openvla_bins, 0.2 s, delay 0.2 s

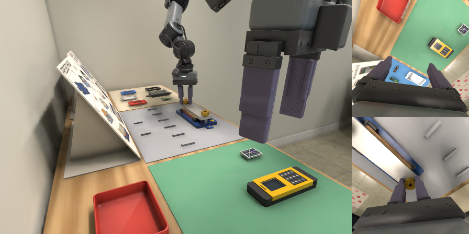R 42 -68 917, 5 93 35, -97 -4 23, 27. L 118 -1 256, -1 94 35, 72 -24 65, 94. Base. Camera 311, -5 -93 -35

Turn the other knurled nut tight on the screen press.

128 128 128 132 206 157 0 128 128 128 128 128 128 255 128 128 128
